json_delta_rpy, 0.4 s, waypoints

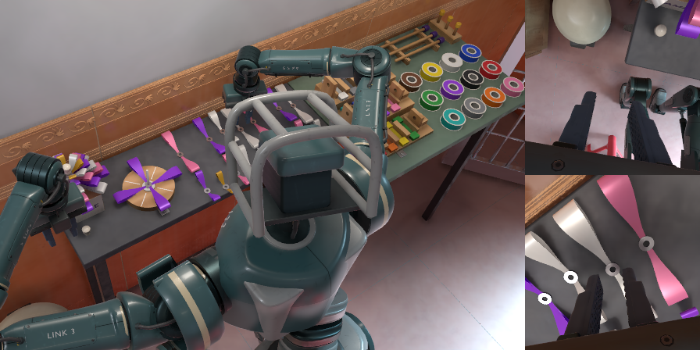R 489 -269 823, 0 1 -100, -38 -92 -1, 22. L 340 305 949, 1 0 -100, -6 -100 0, 35. Base. Camera -297 422 1943, 42 -44 -79, -61 -78 11

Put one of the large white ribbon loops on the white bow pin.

{"right": {"position": {"x": -0.4, "y": 0.6, "z": -30.7}, "rotation": {"roll": 0.0, "pitch": 0.1, "yaw": 1.3}, "grip": 0.17}, "left": {"position": {"x": 0.1, "y": 0.0, "z": 0.0}}, "base": {"forward": -0.1, "left": 0.0, "turn_left": 0.0}}
